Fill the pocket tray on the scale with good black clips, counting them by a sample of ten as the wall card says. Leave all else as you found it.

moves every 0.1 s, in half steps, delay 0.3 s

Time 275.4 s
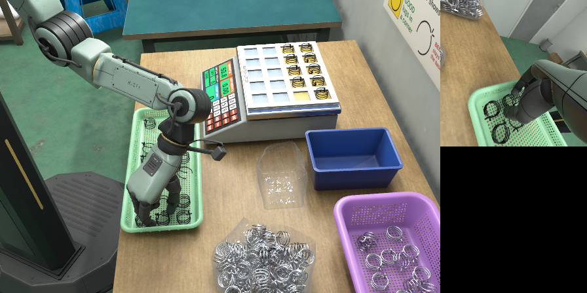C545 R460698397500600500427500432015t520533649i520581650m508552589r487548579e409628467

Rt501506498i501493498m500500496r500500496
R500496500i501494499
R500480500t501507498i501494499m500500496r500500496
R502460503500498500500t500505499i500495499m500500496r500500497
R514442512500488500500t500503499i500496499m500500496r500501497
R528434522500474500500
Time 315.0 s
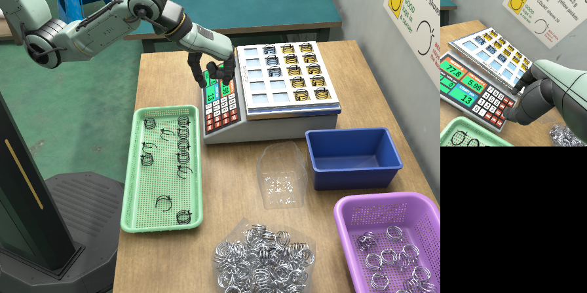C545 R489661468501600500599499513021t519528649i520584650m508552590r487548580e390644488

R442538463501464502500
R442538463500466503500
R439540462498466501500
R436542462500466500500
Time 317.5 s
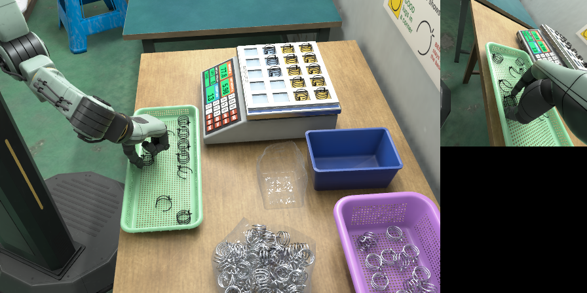C545 R447698442500600500560500580015t519532649i520581650m508552590r487548580e376646478

Rt501507498i501493498m500499496r500500496
R500498500t501508498
R500480500m500500496r500500497
R503460500m500500496r500500497
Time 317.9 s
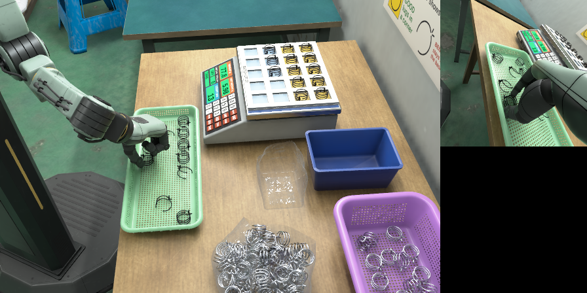C545 R447698442500600500560500580013t519533649i520578650m508553588r487549578e376646478

R515442507500498500500i501493499m500500496r500500497
R533432516500496500500m500500496r500501497
R557436525500496500500
R575446533500496500500m500501497r500501497
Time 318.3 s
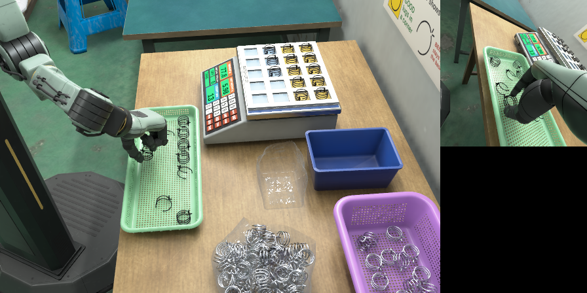C545 R447692442500600500560500580013t520534648i520579650m508552583r487549574e376646478

R583450534501494502500
R584450536501494502500
R583450537502494499500
R581450538500494497500
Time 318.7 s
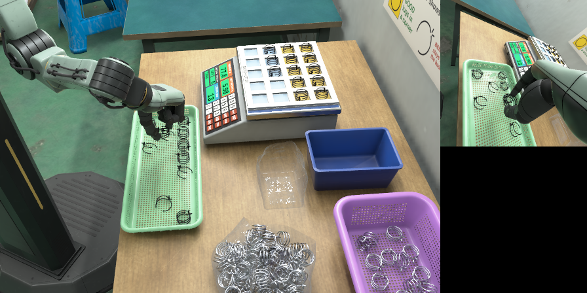C545 R461679448499600500557501582013t520534648i520579651m508553579r487550570e383643475

R583450537500494497500
R583452537502494499500
R585460537502494499500
R588472538499494498500
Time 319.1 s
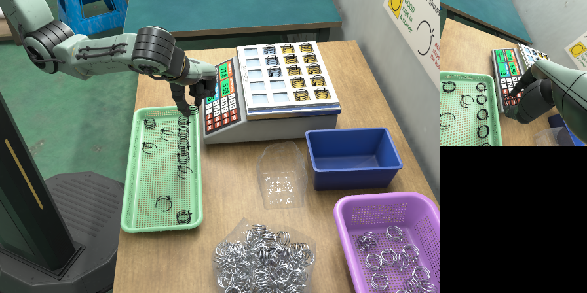C545 R479667457499600500553501585013t520534648i520579651m508553578r487550569e397637473

R592484540499494498500
R593494542500496497500
R589500539500496497500
R584500536500496497500
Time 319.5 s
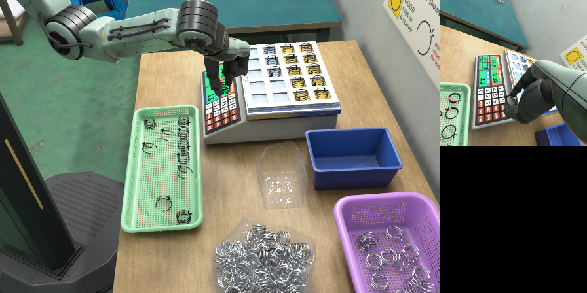C545 R499660465499600500549501587013t520534648i520579651m508553578r487550569e413627472

R574502531500496497500
R560508526
R552512522498498497500
R543514519
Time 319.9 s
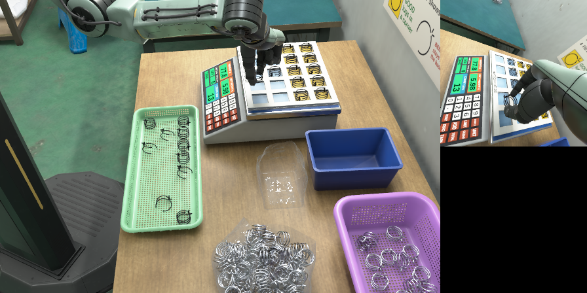C545 R518660474498600500546500589013t520534648i520579651m508553578r487550569e428614474

R534518513
R519514506500500497500
hold
hold
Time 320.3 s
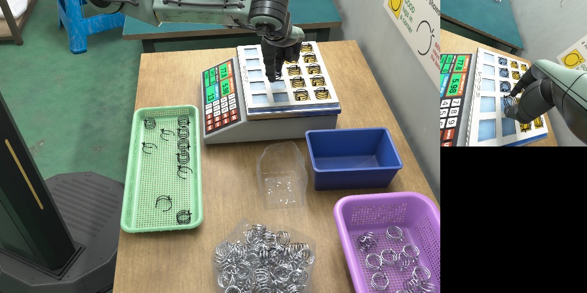C545 R529662479499600500544501590013t520534648i520579651m508553578r487550569e438601475

R499500498
hold
hold
hold
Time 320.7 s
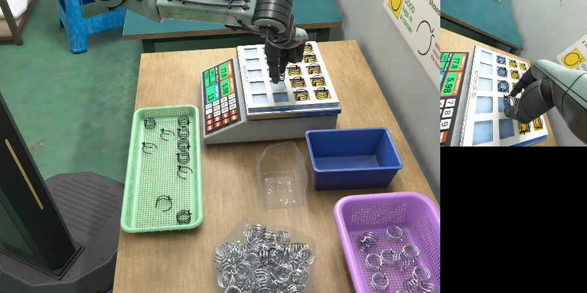C545 R531663480500600500544500590013t520534648i520579651m508553578r487550569e440597475

R497502500
hold
hold
hold
R500510500500496500500
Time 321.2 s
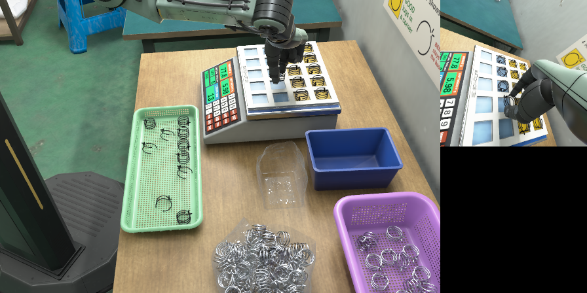C545 R531664480500600500544500590013t520534648i520579651m508553578r487550569e440598475

R498518501500492500500t501504499i501494498r500501500
R498516501t500501500i500498500
R500510500t499500500i500501500r500499500
R500508500t499500500r500499500
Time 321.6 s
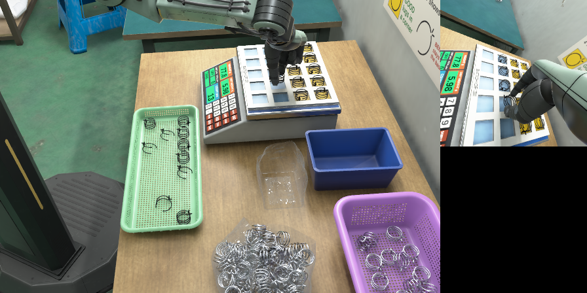C545 R530666480500600500542500591013t520534648i520579651m508553578r487550569e441597475

Rt500499500i500501500
R500498500i500501500
R500494500t501497500i500503500
Rt500496500i499504500
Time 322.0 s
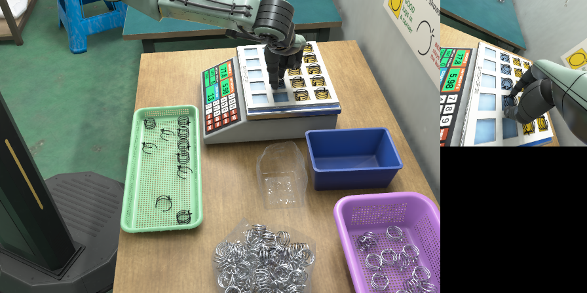C545 R530668480500600500541500591015t519532649i520580651m508553578r487550569e442594475

Rt500497500m500499505r500499504
Rt500499500m500500507r500499507
Ri500500499m500500507r500499507
R499496498i500499499m499500506r500500505
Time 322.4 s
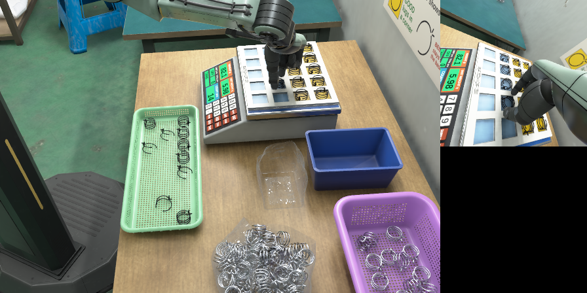C545 R530667480500600500541500591021t519529649i520584651m508553579r487549570e442594475

R497478500r500500503
R494462499m500500503r500500502
R483462497500502500500
R475468496499504498500r500500501
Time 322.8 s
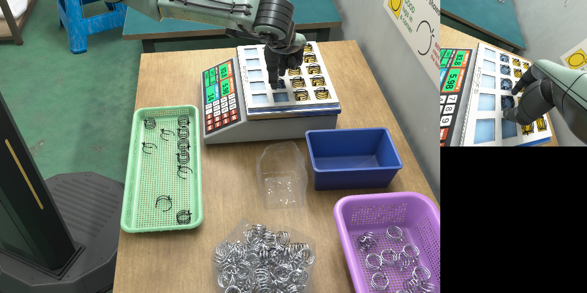C545 R530666480500600500541500591021t519529649i520584650m508552587r487548578e442595475

R472474495499504498500
R461482493499504498500
R449494490499506498500
R440500489499506498500
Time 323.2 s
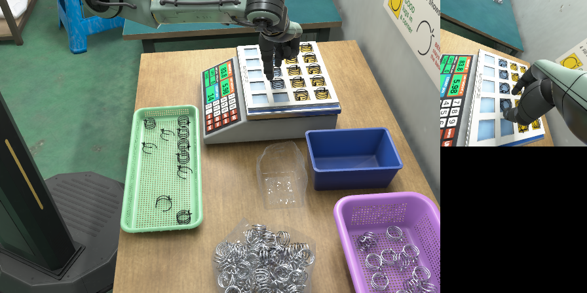C545 R526658479501600499543500590021t519529649i520584650m508552589r487548579e437604476

R432502487498506497500
R425504485498508497500
R421512485498510497500
R417534483497512495500
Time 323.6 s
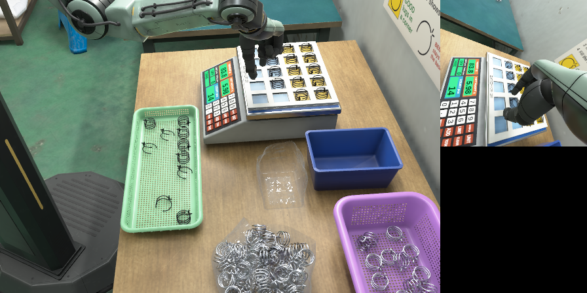C545 R515656476504600497547500588021t519529649i520584650m508552589r487548580e426617476

R412556484495514496500
R415568484495514496500
R418572485495512493500
R417572483495512493500
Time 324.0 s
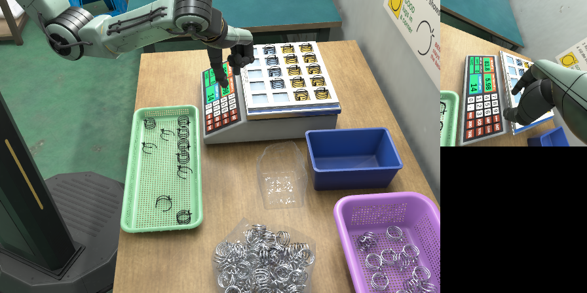C545 R498662472508599494554500584021t519529649i520584650m508552589r487548580e409632479

R420570484497512495500
R426568486497512495500
R437564488495508496500
R458556493497504500500
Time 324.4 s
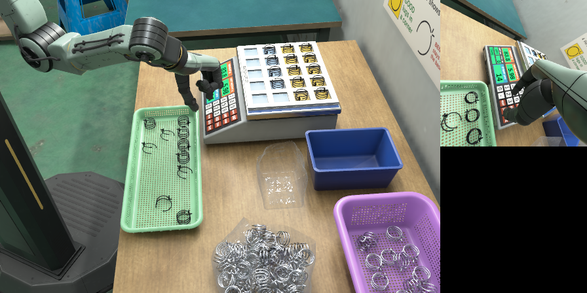C545 R479677469512599490563500578021t519529649i520584650m508552589r487548580e387644485

R480542497500502500500
R496522498
hold
R500500500
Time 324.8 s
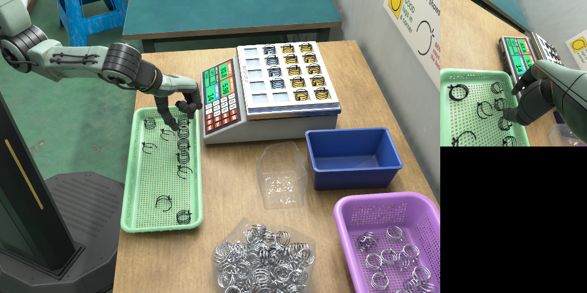C545 R468690466514598488567500574021t519529649i520584650m508552589r487548580e372649491

hold
R498504501
R498516501498500501500
R497528502
R497526502
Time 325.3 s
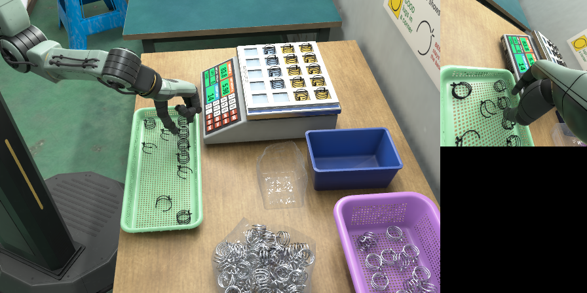C545 R468692466514598488567500574021t519529649i520584650m508552589r487548580e371649491

R499518498
hold
R500502500
hold
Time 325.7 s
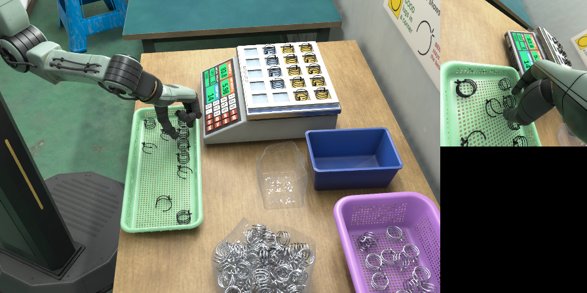C545 R467697466514598487567501574021t519529649i520584650m508552589r487548580e370649492

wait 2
Ri500501500
R502500499t500504500i500497500
R502502499500498500500t500505500i500496500
Ri500496500
R500500500t500504500i501495500
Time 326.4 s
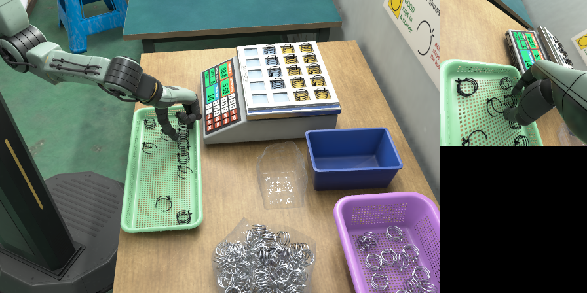C545 R467698466514598487567501574021t519529649i520584650m508552589r487548580e370649492

Rt500504500
Rt500501499i500498499
R500498500t500505499i500495499m500500498r500500497
R500482500i500494499m500500496r500500496
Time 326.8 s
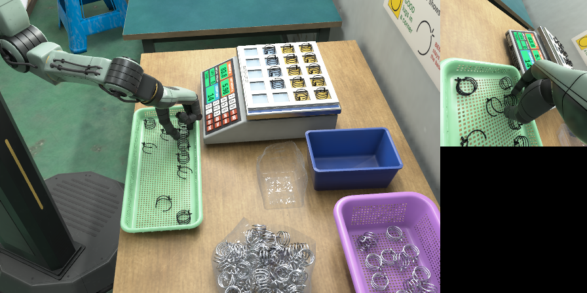C545 R467698466514598487566500575015t520533649i520581650m508552589r487548580e370649492

R503460500t501506499i501494499
R516440501500498500500t501507499i501493499m500500496r500500497
R533426501500496500500m500500496r500500497
R554424501500494500500m500500496r500500497
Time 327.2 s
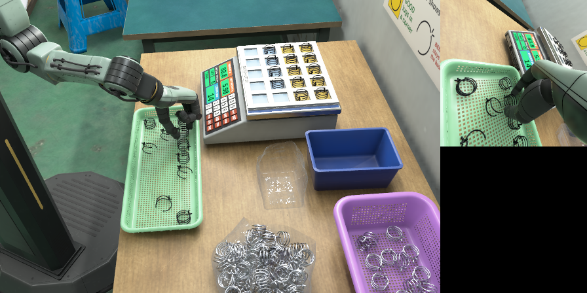C545 R467695466514598487566501575013t519534649i520580650m508552586r487548576e371649492

R572430501500492500500m500500496r500501497
R579434500502492499500
R579434500502494499500i501493498m500501497r500501498
R579432500500494500500
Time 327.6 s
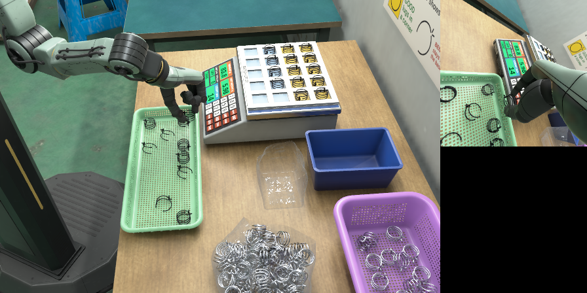C545 R474681466515598487564501577013t520535649i520580650m508552582r487548573e378647488

R579434500500492500500r500501498
R583442500500492500500
R589454501502492499500
R592474501502494499500
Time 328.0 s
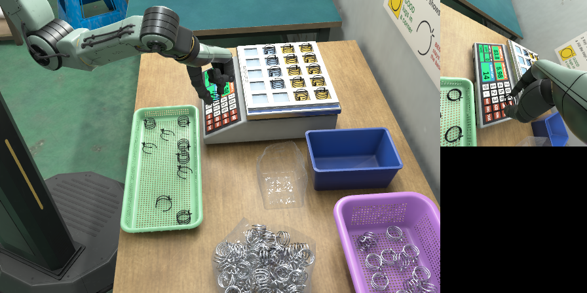C545 R492667466515598488560500580013t520534649i520580650m508553578r487550571e397639481

R592492501499494498500
R584508501499494498500
R573520499500496497500
R557528501
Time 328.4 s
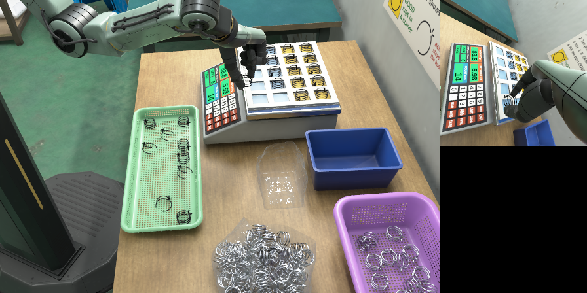C545 R514657467515598490555500584013t520534649i520580650m508553578r487550569e419623475

R537530501
R520524500498500497500
R507514500
hold
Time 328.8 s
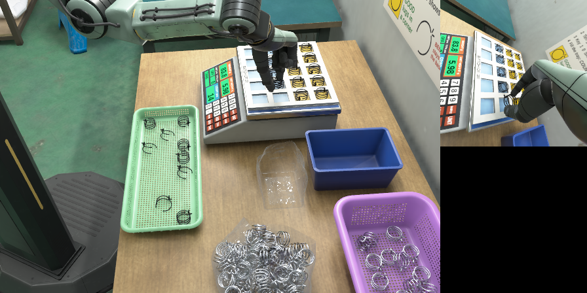C545 R528661467515598490552500585013t520534649i520580650m508553578r487550569e428614474

hold
hold
R498510497
R496518498t501505499i501495499
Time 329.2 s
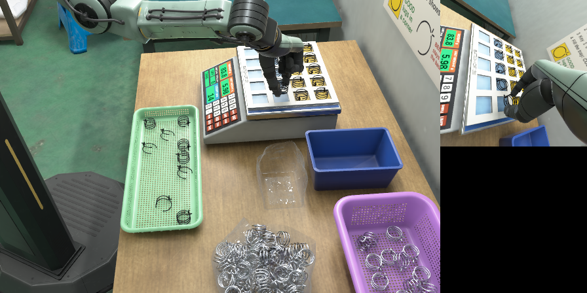C545 R531664467516598490552501585013t520534649i520580650m508553578r487550569e430612474

R496518498t500502500i500498500
R499512498t500499500i500501500
R500508500
Rt500499500i500501500
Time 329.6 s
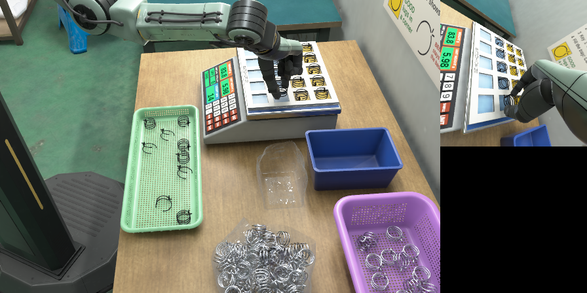C545 R531666467516598489552500585013t520534649i520580650m508553578r487550569e429613474

R500498500t500499500
R500496500t500497500i499503500
R500496500t500497500
Rt500496500m500499503r500499503
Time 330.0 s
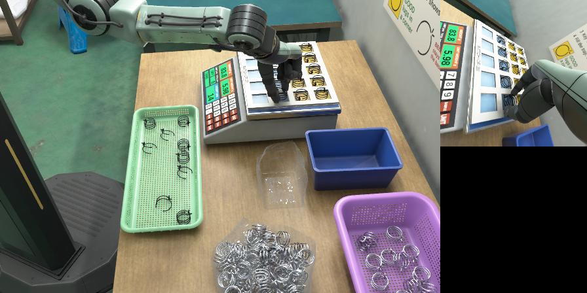C545 R530668467516598490552500585016t520533649i520582650m508553578r487550569e429613474

Rt500498500i500500499m500499507r500499506
Ri500499500m499500507r500499507
R497496500m500500503r500499506
R493480500m500500503r500499504
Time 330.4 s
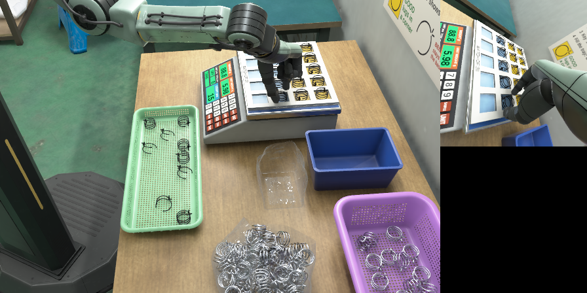C545 R531667467517598489552500585020t519529649i520584650m508553579r487550570e429613474

R484464502501500502500r500500503
R459466505502502503500m500500503
R433476509505504507500m500500503r500500501
R414488510506504508500
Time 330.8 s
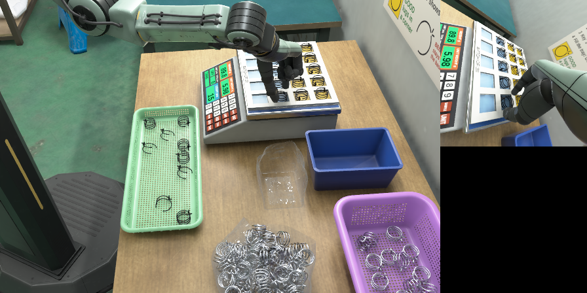C545 R530665467517598489552500585020t519529649i520584650m508552585r487548578e428614474

R401496509507504510500
R395504511509504513500
R395506511509506513500
R398518511509506513500
